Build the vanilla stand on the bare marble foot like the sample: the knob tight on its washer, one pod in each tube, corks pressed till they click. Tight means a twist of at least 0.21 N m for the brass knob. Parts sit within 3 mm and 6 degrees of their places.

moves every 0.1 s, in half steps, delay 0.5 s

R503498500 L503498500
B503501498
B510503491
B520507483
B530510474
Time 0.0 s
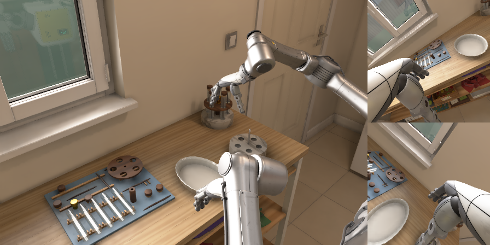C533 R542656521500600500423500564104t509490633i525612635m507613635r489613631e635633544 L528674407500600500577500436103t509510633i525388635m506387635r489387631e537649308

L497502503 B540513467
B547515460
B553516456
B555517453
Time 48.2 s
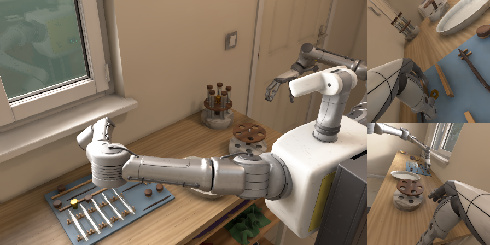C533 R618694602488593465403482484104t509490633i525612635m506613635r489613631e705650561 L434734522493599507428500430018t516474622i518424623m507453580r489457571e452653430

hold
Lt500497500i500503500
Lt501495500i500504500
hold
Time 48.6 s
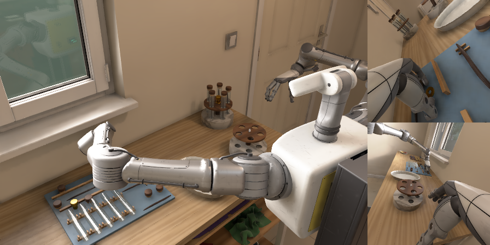C533 R618694601488593465403482484104t509490633i525612635m506613635r489613631e705650561 L434737523493599508428500431018t516474622i517424623m507453580r489457571e452654431

Lt501496500i501504500
Lt501496500i501504500
Lt500496500i500504500
Lt501496501i500504501
Lt501496501i500504501
Lt500498499i500501499
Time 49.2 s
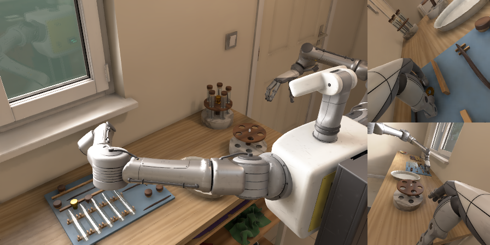C533 R618694602488593465403482484104t509490633i525612635m506613635r489613631e705650561 L434737523493599508428500431012t516469622i518428623m507453580r489457571e452654431

Lt501495497i501504497m500499498r500500498
Lt500492496i501508496m500500496r500500497
Lt500492497r500500497
Lt500492497m500500497r500500497
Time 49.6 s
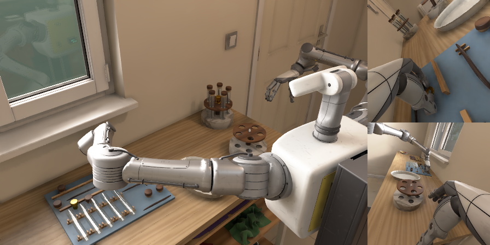C533 R618694601488593465403482484104t509490633i525612635m506613635r489613631e705650561 L434737523493599508428500431007t517466623i518431624m507454580r489457571e452654431

Lt500492497m500500497r500500497
Lt500492498m500500497r500500497
Lt500492498m500500497r500500497
Lt500492498m500500497r500499497
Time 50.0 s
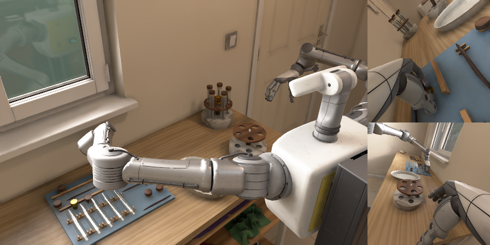C533 R618694602488593465403482484104t509490633i525612635m506613635r489613631e705650561 L434737523493599508428500431007t517466622i518431623m507453576r489457569e452654431

Lt500491497m500500497r500499497
hold
L501498499t500491497m500499497r500499498
L501494499
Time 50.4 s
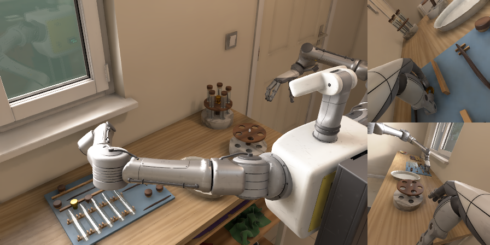C533 R618694602488593465403482484104t509490633i525612635m506613635r489613631e705650561 L434737523493599508428500431007t517466622i518431623m507453573r489457565e452654431

L501480499
L500456497t500492497m500499499r500498499e500478503
L517430503500496500500e503460491
L545410511500490500500e506444480
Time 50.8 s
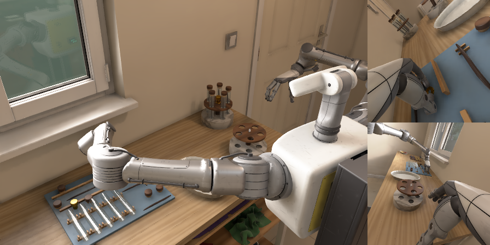C533 R618694602488593465403482484104t509490633i525612635m506613635r489613631e705650561 L434737523493599508428500431007t517466622i518431623m507453569r489455562e452654431

L579416519500482500500
L611442528500474500500t500492497
L615470529500474500500t500492497
L596484525501478499500t500492497
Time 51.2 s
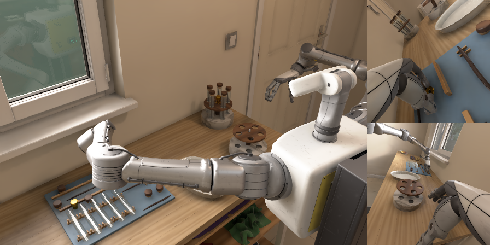C533 R618694602488593465403482484104t509490633i525612635m506613635r489613631e705650561 L434732522493599508428500430008t517465622i518431623m507452568r489454561e452650429

L577490519501482499500t500492497e504478513
L568492516501484499500t500492497e504480516
L568492516500484500500t500492497e503486520
L569492515500484500500t500492498e502492518
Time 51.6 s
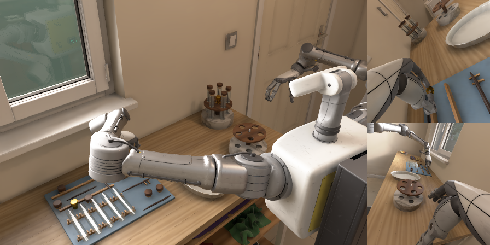C533 R618694601488593465403482484104t509490633i525612635m506613635r489613631e705650561 L452717527491599506439499421008t517465622i518431623m507451567r489453560e454639424

L571490516503486500500t500492498e502498524
L568492516501486499500t500492497
L568492516501484499500t500492497
L568492516501484499500t500492497
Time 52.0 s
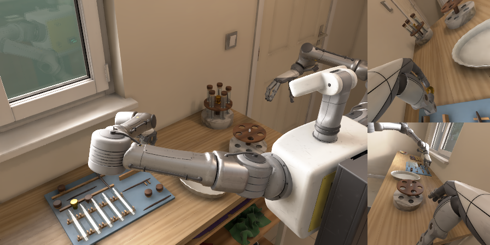C533 R618694602488593465403482484104t509490633i525612635m506613635r489613631e705650561 L467715532490599505450499414008t517465622i518431624m507451567r489453560e454635426

L568492516500484500500t500492497
L567492515500484500500t500492497
L582490519501480501500t500492497
L608488528501476501500t500492497
